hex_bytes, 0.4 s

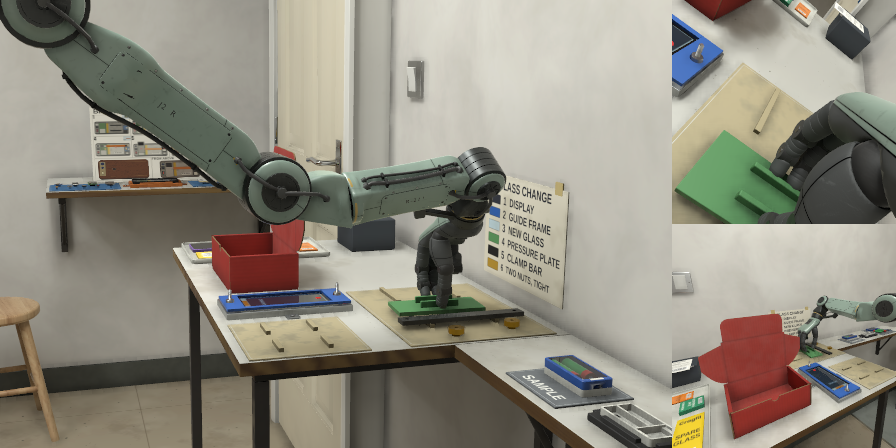R 183 411 1562, 0 100 0, -24 0 97, 33, tips 20 31 149, 31 83 150, 8 83 150, -13 48 73. Camera 1288, 0 18 98, 100 -1 0

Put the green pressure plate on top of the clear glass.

7FE80172C800800800D708008008008008008008008008008008117D4
